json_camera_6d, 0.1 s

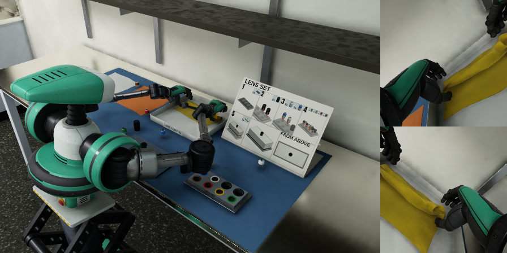R 131 -61 1661, 26 48 84, 46 -83 33, 45, tips 15 16 124, 21 76 125, 4 77 125, -13 78 121, -27 79 110. L -21 -135 1773, 39 55 74, -67 72 -18, 45, tips 15 -17 124, 21 -77 125, 4 -77 126, -13 -77 121, -28 -79 109. Base. Camera 906, 0 -83 -55
{"right": {"position": [0.131, -0.061, 1.661], "rotation": [-0.852, -0.297, 0.430, 0.456, -0.825, 0.333], "gripper": 0.045, "thumb": [0.015, 0.016, 0.124], "index": [0.021, 0.076, 0.125], "middle": [0.004, 0.077, 0.125], "ring": [-0.013, 0.078, 0.121], "little": [-0.027, 0.079, 0.110]}, "left": {"position": [-0.021, -0.135, 1.773], "rotation": [0.628, 0.431, -0.647, -0.674, 0.718, -0.176], "gripper": 0.045, "thumb": [0.015, -0.017, 0.124], "index": [0.021, -0.077, 0.125], "middle": [0.004, -0.077, 0.126], "ring": [-0.013, -0.077, 0.121], "little": [-0.028, -0.079, 0.109]}, "base": [0.000, 0.000, 0.000]}

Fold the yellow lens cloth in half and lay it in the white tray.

{"right": {"position": [0.130, -0.062, 1.659], "rotation": [-0.852, -0.297, 0.430, 0.456, -0.825, 0.333], "gripper": 0.045, "thumb": [0.015, 0.017, 0.124], "index": [0.021, 0.077, 0.125], "middle": [0.004, 0.077, 0.125], "ring": [-0.013, 0.078, 0.121], "little": [-0.027, 0.080, 0.109]}, "left": {"position": [-0.021, -0.135, 1.772], "rotation": [0.629, 0.431, -0.647, -0.673, 0.718, -0.176], "gripper": 0.045, "thumb": [0.015, -0.016, 0.124], "index": [0.021, -0.077, 0.125], "middle": [0.004, -0.077, 0.126], "ring": [-0.013, -0.077, 0.121], "little": [-0.028, -0.079, 0.109]}, "base": [0.000, 0.000, 0.000]}
